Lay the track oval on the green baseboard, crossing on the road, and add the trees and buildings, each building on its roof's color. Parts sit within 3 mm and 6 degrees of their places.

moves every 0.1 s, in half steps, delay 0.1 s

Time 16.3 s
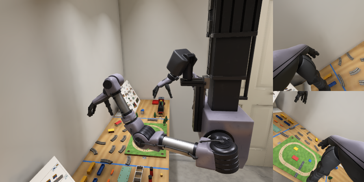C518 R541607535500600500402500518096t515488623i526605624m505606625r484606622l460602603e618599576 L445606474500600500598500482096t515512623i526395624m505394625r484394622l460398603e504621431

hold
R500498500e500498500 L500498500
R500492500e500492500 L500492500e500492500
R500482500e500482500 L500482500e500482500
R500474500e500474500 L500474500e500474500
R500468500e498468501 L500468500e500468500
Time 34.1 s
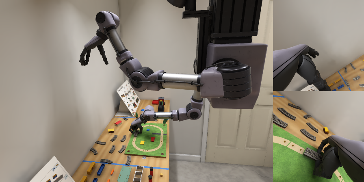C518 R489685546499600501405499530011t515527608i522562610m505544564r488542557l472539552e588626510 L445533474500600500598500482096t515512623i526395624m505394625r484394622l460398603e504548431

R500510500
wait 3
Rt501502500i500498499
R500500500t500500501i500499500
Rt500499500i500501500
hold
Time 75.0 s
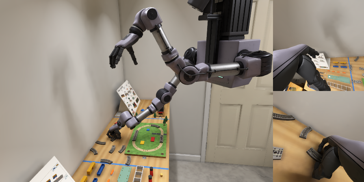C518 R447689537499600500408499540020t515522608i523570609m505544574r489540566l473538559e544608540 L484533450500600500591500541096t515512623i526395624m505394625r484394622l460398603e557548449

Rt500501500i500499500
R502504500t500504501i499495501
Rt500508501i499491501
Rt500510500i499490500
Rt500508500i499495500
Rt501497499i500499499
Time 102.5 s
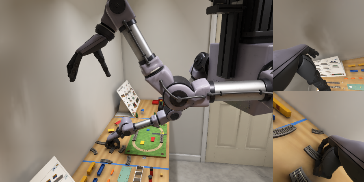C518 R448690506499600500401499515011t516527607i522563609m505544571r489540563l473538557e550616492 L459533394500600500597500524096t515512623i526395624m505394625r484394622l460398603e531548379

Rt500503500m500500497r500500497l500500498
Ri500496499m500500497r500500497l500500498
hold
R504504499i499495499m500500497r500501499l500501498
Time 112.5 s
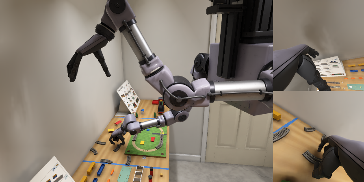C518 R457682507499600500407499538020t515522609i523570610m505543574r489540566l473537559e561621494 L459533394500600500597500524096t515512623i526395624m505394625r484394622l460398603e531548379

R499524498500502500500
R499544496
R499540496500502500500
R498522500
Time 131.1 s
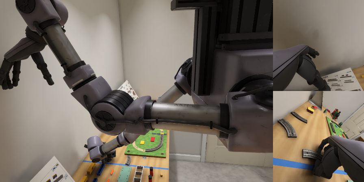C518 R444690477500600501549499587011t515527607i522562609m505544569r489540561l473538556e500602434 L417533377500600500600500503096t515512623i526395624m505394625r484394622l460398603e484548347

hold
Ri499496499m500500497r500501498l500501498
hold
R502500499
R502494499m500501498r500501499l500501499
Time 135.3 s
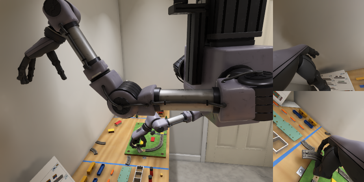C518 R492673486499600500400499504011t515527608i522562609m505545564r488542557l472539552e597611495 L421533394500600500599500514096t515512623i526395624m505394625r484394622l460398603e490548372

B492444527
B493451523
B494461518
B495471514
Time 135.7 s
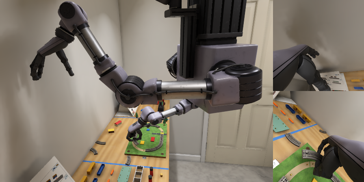C518 R486673504499600500400499496011t515527608i522562609m505545564r488542557l472539552e590611522 L422533407500600500598500522096t515512623i526395624m505394625r484394622l460398603e493548390

B497482509
hold
hold
hold
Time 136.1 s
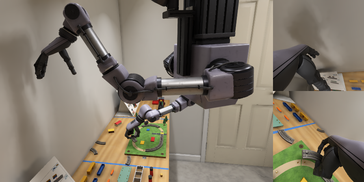C518 R484673510499600500400499493011t515527608i522562609m505545564r488542557l472539552e587611531 L422533411500600500597500525096t515512623i526395624m505394625r484394622l460398603e494548397

hold
hold
R503526505
R506550512500502500500
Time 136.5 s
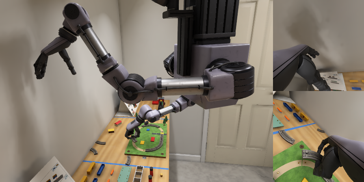C518 R484673510499600500400499493011t515527608i522562609m505545564r488542557l472539552e587611531 L422533411500600500597500524096t515512623i526395624m505394625r484394622l460398603e494548397

R506548512
R503532507500502500500
R501518502
hold
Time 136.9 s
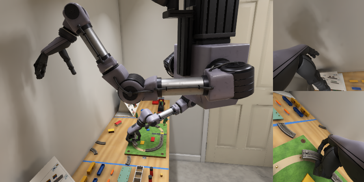C518 R485682512499600500400499494011t515527608i522562609m505545564r488542557l472539552e587612528 L422533411500600500597500525096t515512623i526395624m505394625r484394622l460398603e494548397

hold
hold
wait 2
R500502500499494498500t501504499
R499504498497490495500
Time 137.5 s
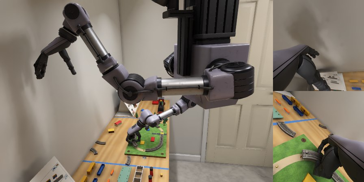C518 R485683512499600500400499494011t515527608i522562609m505545564r488542557l472539552e587612528 L422533411500600500597500525096t515512623i526395624m505394625r484394622l460398603e494548397

R498506500
R500508500
R501508502
R500506502
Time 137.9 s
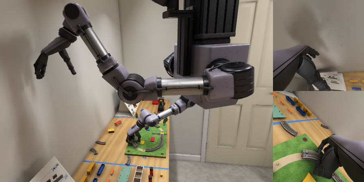C518 R485684511501600498401501490011t515527608i522562609m505545564r488542557l472539552e585612530 L422533411500600500597500525096t515512623i526395624m505394625r484394622l460398603e494548397

R500510502
R500514500
hold
hold
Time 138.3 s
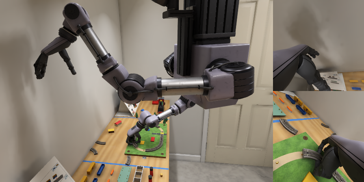C518 R485686512501600498401501490011t515527608i522562609m505545564r488542557l472539552e585613529 L422533411500600500597500525096t515512623i526395624m505394625r484394622l460398603e494548397

hold
R500494500
R500486500
R500484498
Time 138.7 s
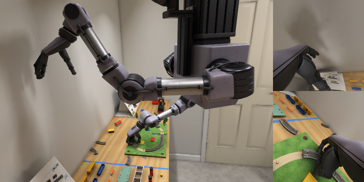C518 R485685512501600498401501490011t515527608i522562609m505545564r488542557l472539552e585613529 L422533411500600500597500525096t515512623i526395624m505394625r484394622l460398603e494548397

R500486498
R500490498
hold
hold
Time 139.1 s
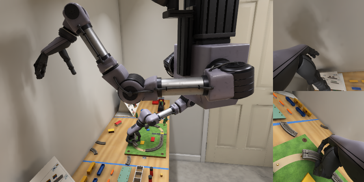C518 R485683511501600498401501490011t515527608i522562609m505545564r488542557l472539552e585612530 L422533411500600500597500525096t515512623i526395624m505394625r484394622l460398603e494548397

hold
R500506500502498499500
R500512498
R500512500
R500508502
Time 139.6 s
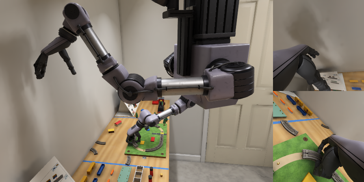C518 R485685511502600499401502489011t515527608i522562609m505545564r488542557l472539552e585613529 L422533411500600500597500525096t515512623i526395624m505394625r484394622l460398603e494548397

R500508502
R500512500
R500510500
hold
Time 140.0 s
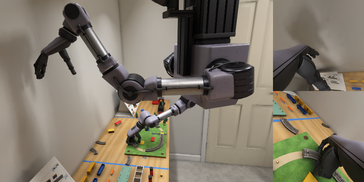C518 R485686512502600499401502489011t515527608i522561609m505545564r488542557l472539552e585613528 L422533411500600500597500525096t515512623i526395624m505394625r484394622l460398603e494548397

hold
R500494500
R500486500
R500484498
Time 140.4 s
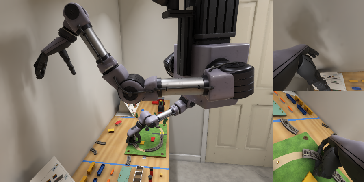C518 R485685512502600499401502489011t515527608i522562609m505545564r488542557l472539552e585613529 L422533411500600500597500525096t515512623i526395624m505394625r484394622l460398603e494548397

R499484498
R499490498
hold
hold
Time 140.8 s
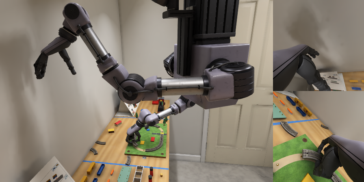C518 R485683511502600499401502489011t515527608i522562609m505545564r488542557l472539552e585612530 L422533411500600500597500525096t515512623i526395624m505394625r484394622l460398603e494548397

hold
R502506500502500499500
R502512500505502497500
R501512502504502499500
R500508502
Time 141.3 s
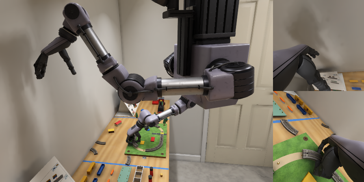C518 R485685511503600502401503490011t515527608i522562609m505545564r488542557l472539552e585613528 L422533411500600500597500525096t515512623i526395624m505394625r484394622l460398603e494548397

R500510502
R500512500
R500510500
hold
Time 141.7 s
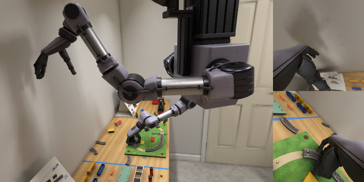C518 R485686512503600502401503490011t515527608i522561609m505545564r488542557l472539552e585614527 L422533411500600500597500525096t515512623i526395624m505394625r484394622l460398603e494548397

R502504500
hold
R502502500
R500494500
R500486500
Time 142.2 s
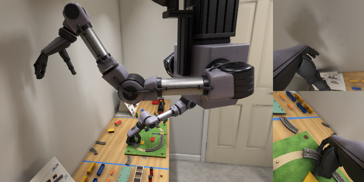C518 R485686512503600502401503490011t515527608i522561609m505545564r488542557l472539552e585614527 L422533411500600500597500525096t515512623i526395624m505394625r484394622l460398603e494548397

R500484498
R500486498
R499490498
hold
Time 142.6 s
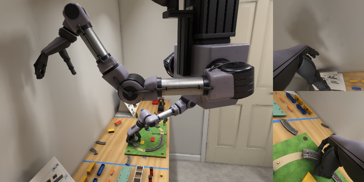C518 R485684512503600502401503490011t515527608i522562609m505545564r488542557l472539552e585613528 L422533411500600500597500524096t515512623i526395624m505394625r484394622l460398603e494548397

hold
hold
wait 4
R499506498502500499500
R499512498504500499500
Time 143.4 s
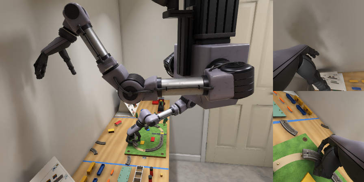C518 R485683512503600502401503490011t515527608i522562609m505545564r488542557l472539552e585613528 L422533411500600500597500525096t515512623i526395624m505394625r484394622l460398603e494548397

R500512500504500499500
R501508502
R501510502
R501512502
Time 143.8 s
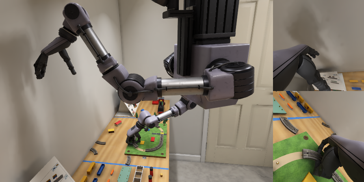C518 R485685512503600505401504490011t515527608i522562609m505545564r488542557l472539552e585614525 L422533411500600500597500525096t515512623i526395624m505394625r484394622l460398603e494548397

R500508500
R500504500
hold
Rt501504498i500498500
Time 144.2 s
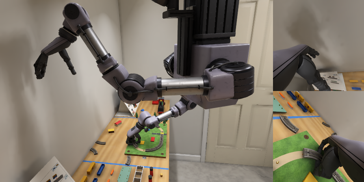C518 R485686512503600505401504490011t515527608i522561609m505545564r488542557l472539552e584615525 L422533411500600500597500525096t515512623i526395624m505394625r484394622l460398603e494548397

hold
R500496500
R500486500
R499482498
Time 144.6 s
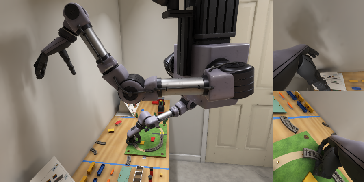C518 R485686512504600505401504490011t515528607i522563610m505545564r488542557l472539552e584615525 L422533411500600500597500525096t515512623i526395624m505394625r484394622l460398603e494548397

R500484498
hold
R500498500
hold
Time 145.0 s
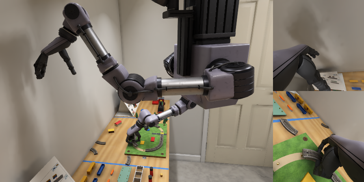C518 R485683511504600505401504490011t515528607i522563610m505545564r488542557l472539552e585614526 L422533411500600500597500525096t515512623i526395624m505394625r484394622l460398603e494548397

hold
R499498504499506504500i500496498
R500498510499512506500
R501500515498514508500
R499500514498514508500
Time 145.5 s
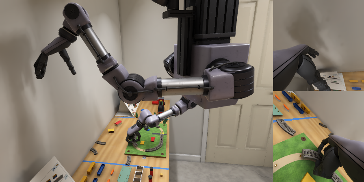C518 R485683513501600504400501496011t515528607i522562610m505545564r488542557l472539552e586613526 L422533411500600500597500525096t515512623i526395624m505394625r484394622l460398603e494548397

R500500510499512506500
R501500506501508504500
R501502504
hold
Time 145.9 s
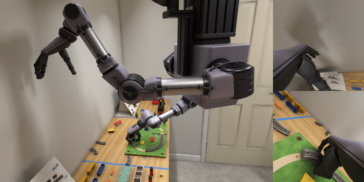C518 R484683515497600504400497503011t515528607i522562610m505545564r488542557l472539552e587613527 L422533411500600500597500525096t515512623i526395624m505394625r484394622l460398603e494548397

hold
hold
R500506500500502500500
R500512502
R500510502
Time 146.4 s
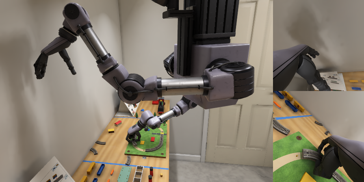C518 R484684515497600504400497504011t515528607i522562610m505545564r488542557l472539552e587613526 L422533411500600500597500525096t515512623i526395624m505394625r484394622l460398603e494548397

R499506504
R500510502
R500514500
Rt500502500i499495498
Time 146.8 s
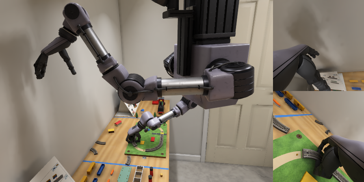C518 R484686516497600504400497504011t515528607i522562610m505545564r488542557l472539552e587613526 L422533411500600500597500525096t515512623i526395624m505394625r484394622l460398603e494548397

hold
R502502500
hold
Ri500497499
Rt500501500i500499500
Rt500499500i500501500
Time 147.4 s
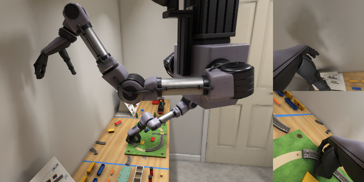C518 R484687515497600504400497504011t515528608i522562609m505545564r488542557l472539552e587614525 L422533411500600500597500525096t515512623i526395624m505394625r484394622l460398603e494548397

hold
R500500500t500499500i500501500
Rt500498500i500501500
Rt500496500i500503500
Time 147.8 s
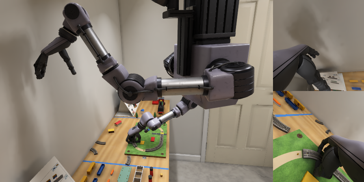C518 R484687515497600504400497504012t515527608i522563609m505545564r488542557l472539552e587614525 L422533411500600500597500525096t515512623i526395624m505394625r484394622l460398603e494548397

Rt501493500i501508500m500499503r500499502l500499502
Rt501496501m500499506r500499505l500499504
R500490500t500499501m500499507r500499506l500499505
R498476500t500501501m500500506r500499505l500499504
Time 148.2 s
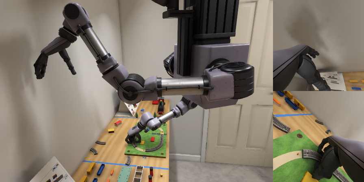C518 R484687515497600504400497504021t515521608i523570609m505544567r488541560l473539554e587614525 L422533411500600500597500525096t515512623i526395624m505394625r484394622l460398603e494548397

R482460498498500500500i500499500m500500504r500500504l500499503
R461452493498498500500t500501500r500500502
R429456486499494498500l500500501
R408468481499490498500m500500501
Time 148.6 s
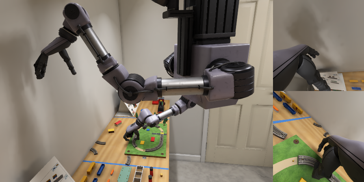C518 R480679515497600503400497504020t515522609i523570609m505543573r489540565l473537559e584613528 L422533411500600500597500525096t515512623i526395624m505394625r484394622l460398603e494548397

R394478478498490500500
R394488478498490500500
R392496477498490500500
R392502479500490498500
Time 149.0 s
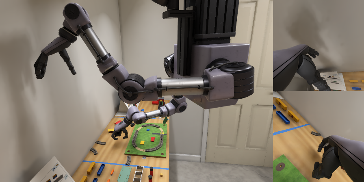C518 R459674510498600501400498496020t515522608i523570609m505543574r489540566l473538559e565621525 L422533411500600500597500525096t515512623i526395624m505394625r484394622l460398603e494548397

R392506477499490498500
R395510476498490500500
R408512481500492500500
R426516485500494500500
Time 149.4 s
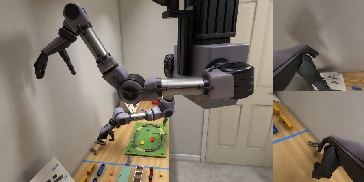C518 R436675505500600500401500489020t515522608i523570609m505543574r489540566l473538559e541624516 L422533411500600500597500525096t515512623i526395624m505394625r484394622l460398603e494548397

R449516488500496500500
R471516493500498502500
hold
R498504501
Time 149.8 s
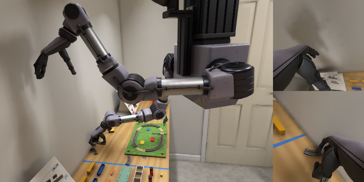C518 R423679503500600500401500485020t515522608i523570609m505543574r489540566l473538559e528623510 L422533411500600500597500525096t515512623i526395624m505394625r484394622l460398603e494548397

R500500502500500500500
R500500500
R500504500
R502528499
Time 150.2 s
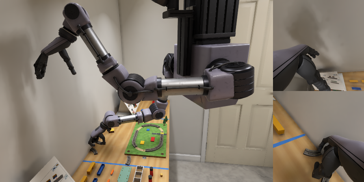C518 R423679503500600500401500485020t515522608i523570609m505543574r489540566l473538559e528623510 L422533411500600500597500525096t515512623i526395624m505394625r484394622l460398603e494548397

R502548499
R502542499
R500524500502498500500
R500510500
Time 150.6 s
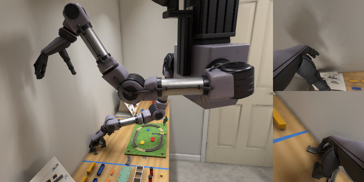C518 R423687503500600499401500485020t515522608i523570609m505543574r489540566l473538559e527623508 L422533411500600500597500525096t515512623i526395624m505394625r484394622l460398603e494548397

R504506501i500501501
R510506500
R515506499i500502502
R523506497
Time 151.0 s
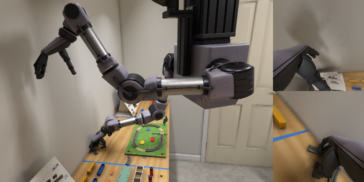C518 R423687503499600500401499484019t515522608i523569608m505543574r489540566l473538559e527623507 L422533411500600500597500525096t515512623i526395624m505394625r484394622l460398603e494548397

R528506496i500502502
R526506496
R517506498
R511506498i500501502
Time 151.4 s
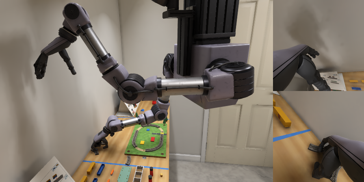C518 R427687502499600500401499484020t515522608i523571609m505543574r489540566l473538559e531624508 L422533411500600500597500524096t515512623i526395624m505394625r484394622l460398603e494548397

R506502499
R504494499i500500501
R502484499500498498500
R489480493500482500500i500499499
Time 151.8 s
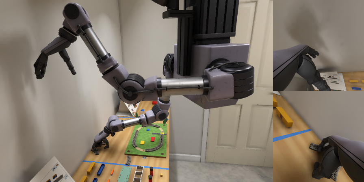C518 R429687502500600500401500484021t515522608i523572611m505543574r489540566l473538559e533624508 L422533411500600500597500525096t515512623i526395624m505394625r484394622l460398603e494548397

R480480489498464500500
R475484486498456501500
R477486484498456501500
R482492488500466500500
